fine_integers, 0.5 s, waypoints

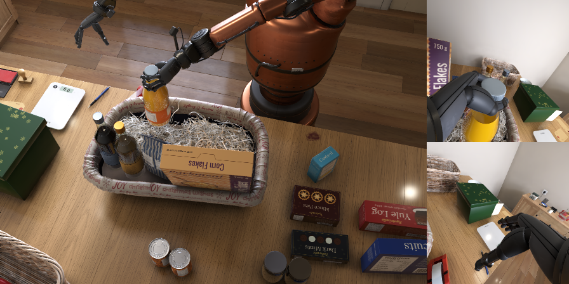R 394 -677 355, 40 15 -90, 35 -94 0, 81, tips 13 -10 103, 18 89 104, 3 90 105, -11 90 102. L 549 -413 430, 9 -92 -39, -100 -9 1, 12, tips 14 -28 102, 18 -48 104, 4 -57 103, -11 -66 101. Camera 1388 55 1510, -51 -15 -85, -25 97 -2
39351,-67656,35452,-29435,-5393,-6647,8060,1255,-1038,10328,1772,8901,10426,332,8964,10528,-1053,8992,10217,54907,-41253,43027,15832,-14337,10421,1176,1363,-2813,10198,1779,-4816,10372,353,-5681,10291,-1059,-6632,10112

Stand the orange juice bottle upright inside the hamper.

39277,-67541,35553,-29435,-5394,-6661,8060,1251,-1032,10330,1776,8896,10428,329,8961,10529,-1056,8988,10219,54430,-45086,42522,15184,-14905,9972,0,1540,-4517,9695,1739,-3711,9950,350,-5631,10271,-1038,-6016,9981
